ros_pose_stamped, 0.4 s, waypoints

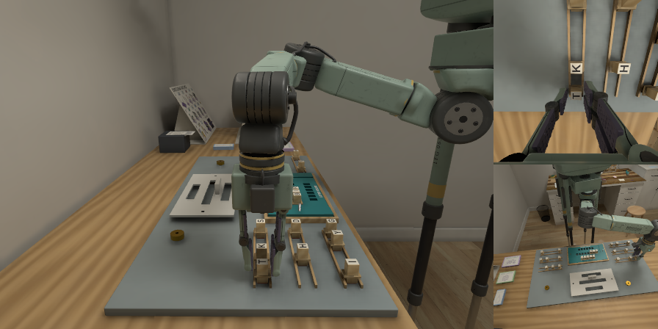R 712 177 58, 0 0 -100, -98 22 0, 28. Base. Camera 811 582 340, -18 -94 -30, -98 19 -2
pose: {position: {x: 0.7119, y: 0.1771, z: 0.0577}, orientation: {x: 0.625, y: -0.780, z: 0.002, w: 0.000}}
gripper: {position: 0.0283}
base: {forward: 0.0000, left: 0.0000, turn_left: 0.000}

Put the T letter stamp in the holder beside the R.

pose: {position: {x: 0.7118, y: 0.1769, z: 0.0567}, orientation: {x: 0.625, y: -0.780, z: 0.002, w: 0.000}}
gripper: {position: 0.0144}
base: {forward: -0.0002, left: 0.0001, turn_left: 0.000}
